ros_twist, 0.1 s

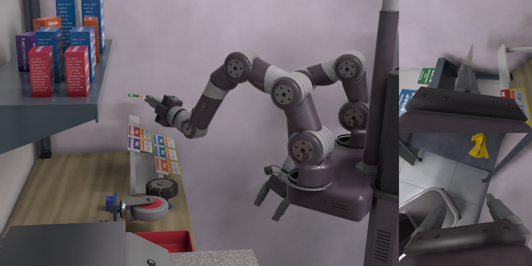R 309 -67 653, 31 41 -86, 91 -39 14, 94. L 661 150 1054, 96 -19 22, 27 24 -93, 0. Base. Camera -482 1559 1542, 53 -79 -32, -83 -56 1

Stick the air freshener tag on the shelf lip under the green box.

right_twist: {linear: {x: 0.000, y: 0.000, z: 0.000}, angular: {x: 0.00, y: 0.00, z: 0.00}}
right_gripper: {position: 0.094}
left_twist: {linear: {x: 0.009, y: 0.017, z: 0.104}, angular: {x: 0.47, y: -0.54, z: 0.00}}
left_gripper: {position: 0.000}
cmd_vel: {linear: {x: 0.000, y: 0.000}, angular: {z: 0.00}}
